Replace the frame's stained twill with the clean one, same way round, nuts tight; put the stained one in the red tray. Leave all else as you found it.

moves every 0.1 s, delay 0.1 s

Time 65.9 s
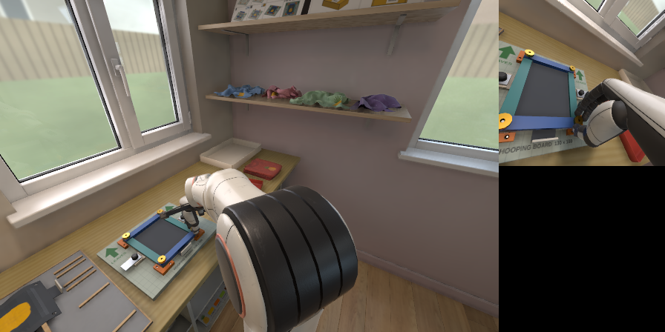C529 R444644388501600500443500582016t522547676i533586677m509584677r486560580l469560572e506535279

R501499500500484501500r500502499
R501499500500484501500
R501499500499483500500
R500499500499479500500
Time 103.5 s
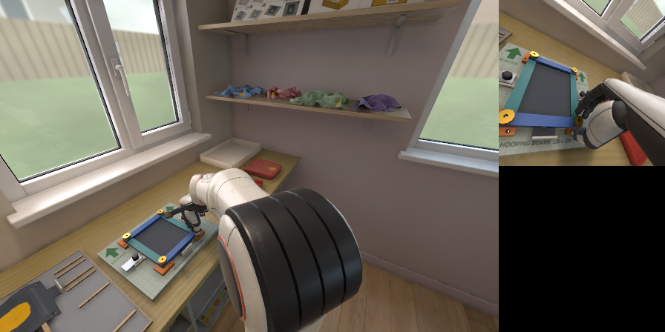C529 R444643387499600500449500586031t521540677i533592678m509592678r486557594l470555584e507535277

R500500500500516499500
R500500500500516500500
R500500499500516500500
R500499499500516499500
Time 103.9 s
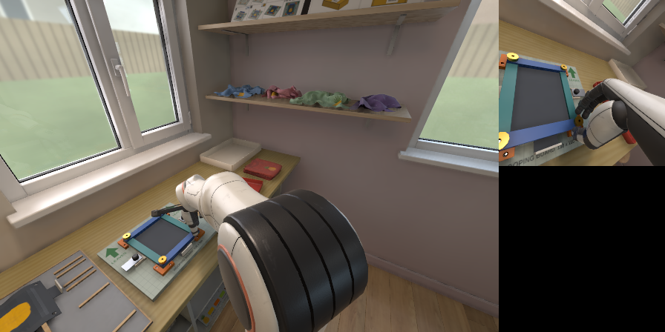C529 R444643387499600499469500595031t521540677i533592678m509592678r486557594l470555584e507535277

R500499499500517499500
R500500500500519499500
R500500500500526499500
R500500500500532499500
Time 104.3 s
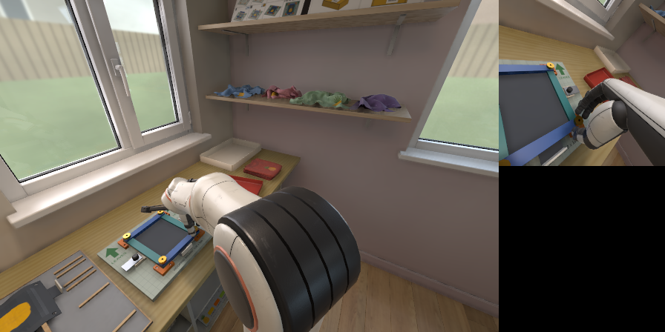C529 R444643387499600500500500600031t521540677i533592678m509592678r486557594l470555584e504535280

R500500500500537499500
R500501500500543499500
R500501499500541499500
R500501499499524499500
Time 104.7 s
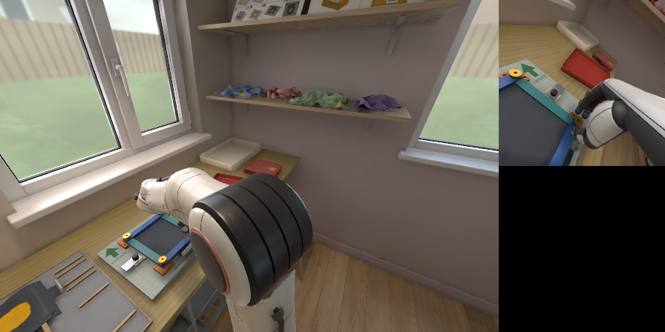C529 R444642387499600501556500583031t521540677i533592678m509592678r486557594l470555584e494537289

hold
hold
hold
Rt500504500i500495500m500496500
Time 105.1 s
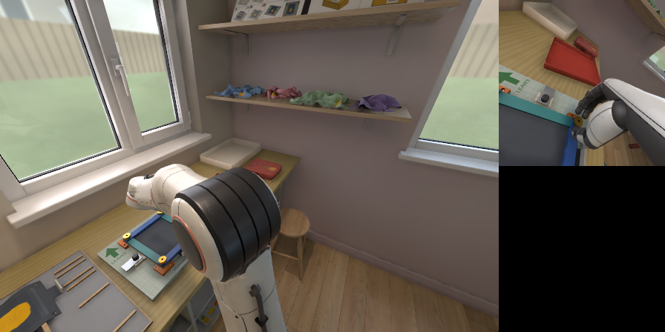C529 R445643387500600501566500575031t521540677i533592678m509592678r486557594l470555584e492538291

Rt500505500i500494500m500495500
R500500500t500505500i500493500m500494500
Rt500504500i500494500m500494500
Rt500500499i500498500m500499500
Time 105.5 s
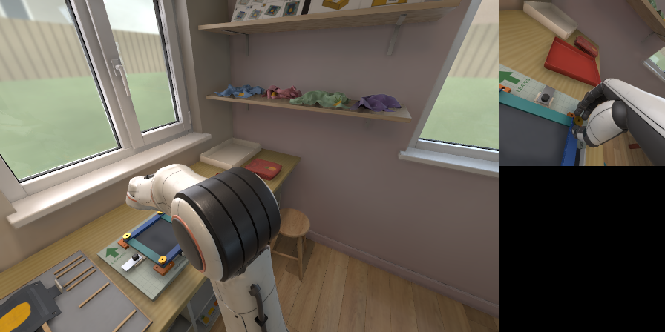C529 R444643387500600500566500575020t521545677i534586679m509586678r486557594l470555584e492538291

Rt501506498i499496498m500498498r500500498l500500499
Rt501512496i499494497m500496497r500500496l501500496
Rt502516496i499492497m500494497r500500496l501501496
Rr500500496l501501496
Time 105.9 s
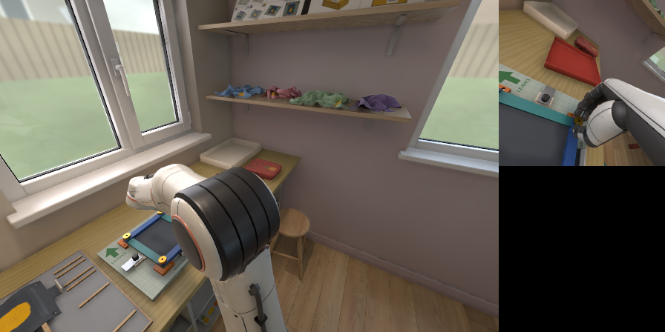C529 R444643387500600500566500575018t521546676i534585678m509585677r486557592l470555583e492538291

Rr500500496l501501496
Rr500501496
Ri498492497r500501496l501501497
R501499500500494500500r500501496l500501497
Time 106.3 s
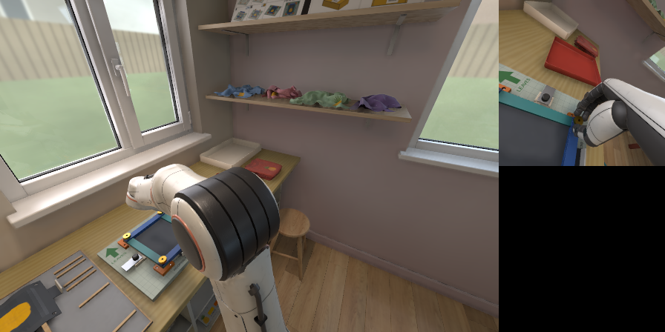C529 R444643387500600500566500575016t521547676i534585678m509585677r486557586l470557577e492538291

R501499500500476500500t501511497i498493498m499496499r500501496l500501497
R501498499500460500500r500501496l500501497
R501498498500458501500t501512497
R501499498500462501500t501513496i499491497m500495498r499502498l500501498
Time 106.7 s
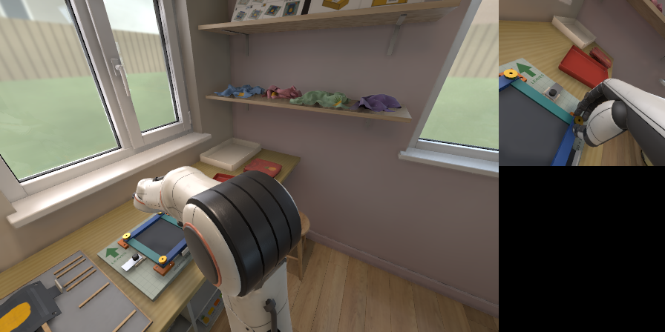C529 R444643387501600499530500595017t522547676i533585678m508585677r486558581l469558574e501536283

R501499499501467501500t501515496i499490497m500494498
R501499500501474501500i498489497m500493498r499502499
R501499500501481502500m500493497r500502499
R501499500500484501500t501516495i498490497
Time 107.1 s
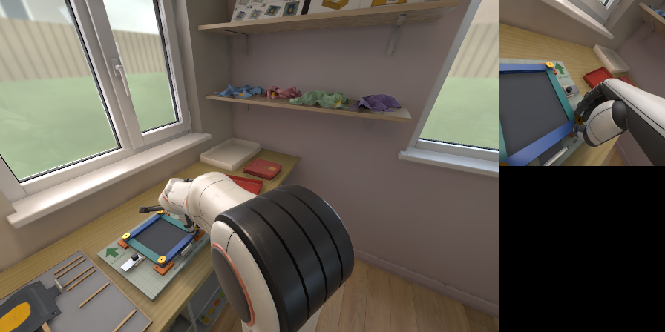C529 R444643387501600500489500599016t521547676i534585678m508584678r486560580l469559572e505535278

R502499500500484501500
R501499500500484501500
R501499500500484501500
R501499500500484501500
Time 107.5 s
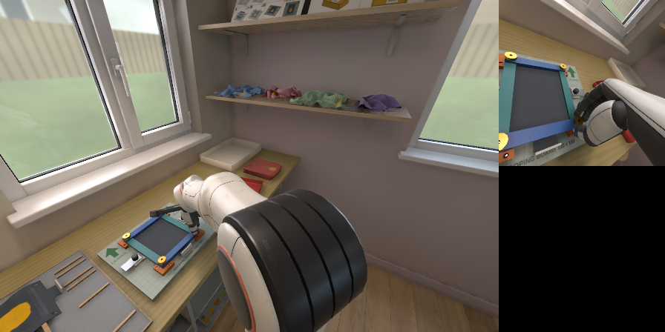C529 R444643387500600500461500592016t521547676i534585678m509584677r486561579l469559572e507535277

R502499500500484500500
R501499500500484500500
R501499500500484501500
R501499500499484501500
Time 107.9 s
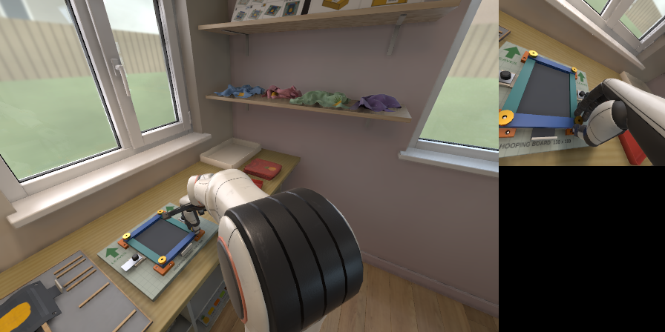C529 R444643387501600500440500580016t521547676i534585678m509584677r486561579l469559572e506535279

R501499500499484500500
R501499500499480500500
R501499500500476501500
R501499499500474501500
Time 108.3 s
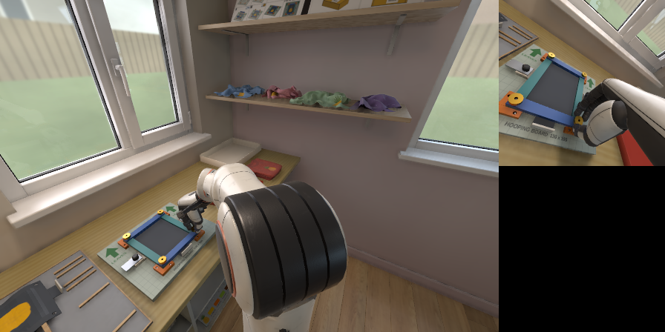C529 R444643387501600500420500560016t522548676i534585678m509584677r486561579l469559572e505536284

R500499499499473501500
R500500499498468500500
R501500499499462500500
R501500499499456500500
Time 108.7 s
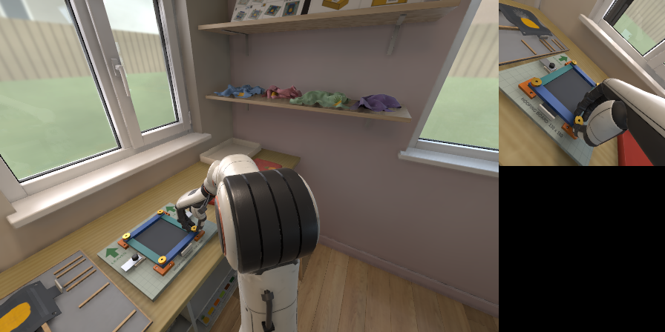C529 R444643387500600501403500525016t521548676i534585678m509584677r486561579l469559572e503537293

R501500499498452500500
R501500500498450499500
R501500499498449499500
R501499499497458499500
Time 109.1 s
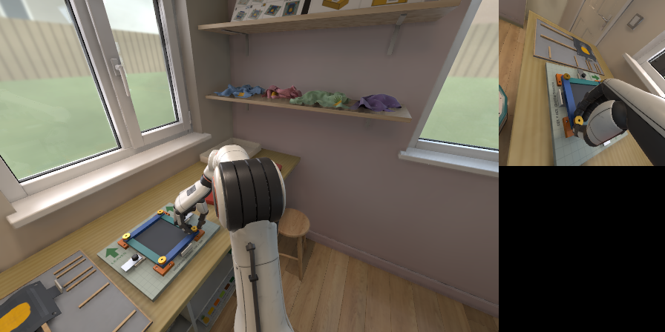C529 R444643387499600502410500456016t521548676i534585678m509584677r486561579l469559572e498544312

R501497499497479498500
hold
R501497498
hold
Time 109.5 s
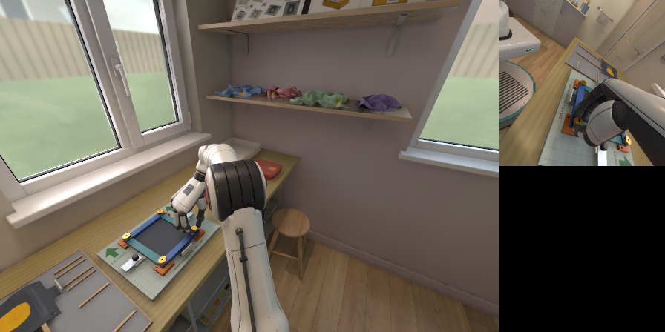C529 R444642387500600500434500425016t521548676i534585678m509584677r486561579l469559572e493549322

hold
R501499498t502513496i498491497m500495498
R501501498t501505499i499497499m500498499
Rt500499500i500501500m500501500
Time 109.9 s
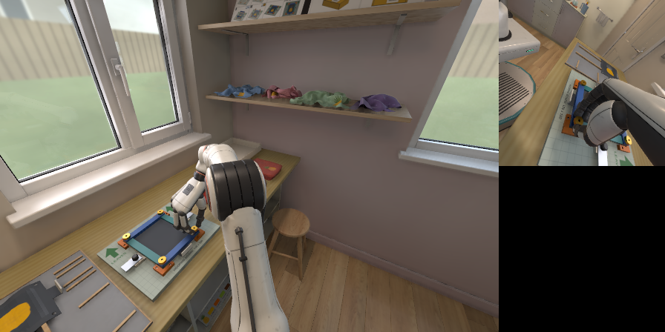C529 R444643387500600500434500425016t521547676i534585678m509584677r486561579l469559572e493550322

R502499499500504500500t500499500m500501500
R502499499500522500500t500499500i500502500m500502500
R502499499500541500500t500498500i500502500m500502500
R501499499501550500500t500495500i500506500m500505500r500499501l500499501
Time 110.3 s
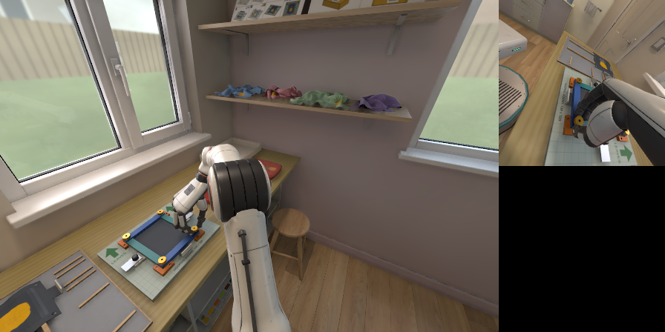C529 R444643387500600499419500442021t521545676i534587679m509587678r486561579l469559572e495548319

R501499499501552500500t501495500i500506500m500505500r500496504l501498505
R501498498501549501500t501498500r500497509l500498505
R501498498502546501500i500501499r500500507l501498508
R501498499502540500500r500499504l500499505
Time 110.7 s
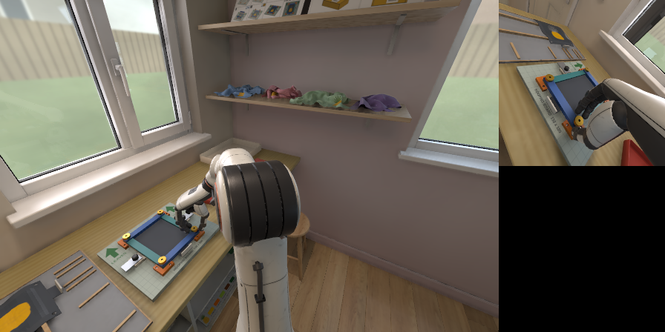C529 R444643387500600498401501513031t521541676i534593678m509592678r486558586l469557577e501539301

R501498499502532500500i500499500r500500503l500500504
R501499499502527500500r500500503l501500502
R500499498502526500500r500500503l501499503
R500499498501523500500t500499500r500500503l501500502
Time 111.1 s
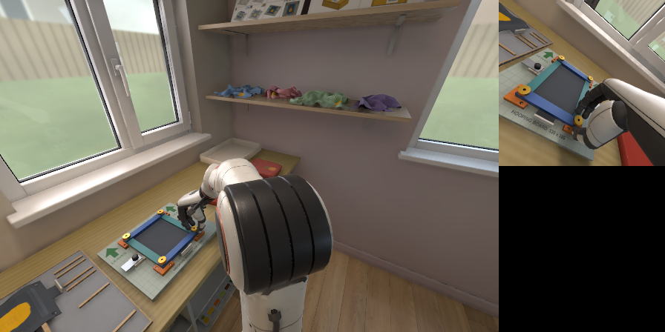C529 R445643387500600499418501557030t521541676i534592678m509592678r486558590l469556582e504536286

R500499499501520500500l500500502
R500499500501517500500r500499502
R499499499501516499500
R500499499501516499500
